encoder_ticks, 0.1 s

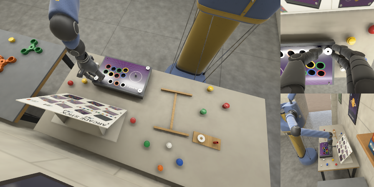R joints 100 64 -124 92 -66 3 -153, 713 -603 81, -1 0 -100, 1 -100 0, 28, tips 0 -26 177, 15 25 178, -15 24 178. Torso joints 807. Base. Camera 971 -183 765, -36 -17 -92, -40 92 -1
3189,2774,638,3093,1300,2086,306,28,0,-26,177,15,25,178,-15,24,178,807,0,0,2048

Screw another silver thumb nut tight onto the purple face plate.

3189,2773,636,3092,1302,2087,266,28,0,-26,177,15,25,178,-15,24,178,808,0,0,2048
